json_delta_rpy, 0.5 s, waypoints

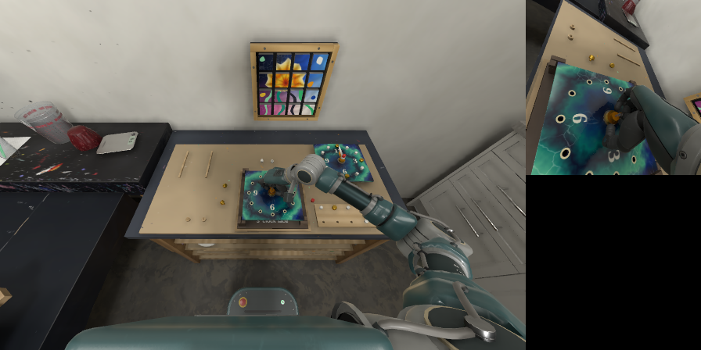R 476 -39 858, 1 1 -100, 49 87 1, 18, tips 17 24 106, 17 70 108, 6 43 74, -10 41 64, -21 39 58. Base. Head 0 54. Camera 126 -3 1454, 59 0 -81, 0 -100 0

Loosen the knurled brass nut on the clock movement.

{"arm": {"position": {"x": -0.4, "y": -0.2, "z": -0.1}, "rotation": {"roll": 0.0, "pitch": 0.0, "yaw": 0.1}, "grip": 0.10, "thumb": {"thumb_x": 0.0, "thumb_y": 5.0, "thumb_z": 0.0}, "index": {"index_x": 0.1, "index_y": -7.0, "index_z": -0.8}, "middle": {"middle_x": 0.0, "middle_y": 0.1, "middle_z": -0.8}, "ring": {"ring_x": 0.0, "ring_y": -0.5, "ring_z": 1.8}, "little": {"little_x": 0.1, "little_y": 0.0, "little_z": 1.3}}, "base": {"forward": -0.2, "left": -0.3, "turn_left": 0.0}}
